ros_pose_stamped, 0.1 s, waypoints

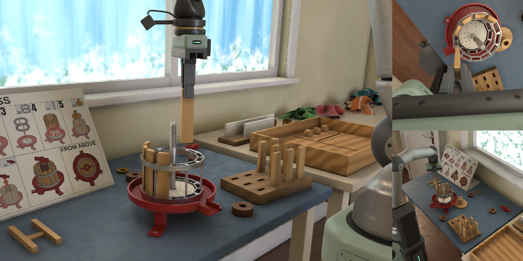R 177 -410 310, -1 1 -100, -47 -88 -1, 9. Base. Camera 787 207 434, -70 -67 -23, -70 71 3
pose: {position: {x: 0.1770, y: -0.4103, z: 0.3100}, orientation: {x: -0.971, y: 0.240, z: 0.004, w: 0.004}}
gripper: {position: 0.0090}
base: {forward: 0.0000, left: 0.0000, turn_left: 0.000}

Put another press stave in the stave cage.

pose: {position: {x: 0.1952, y: -0.4147, z: 0.2963}, orientation: {x: -0.966, y: 0.259, z: 0.002, w: 0.003}}
gripper: {position: 0.0000}
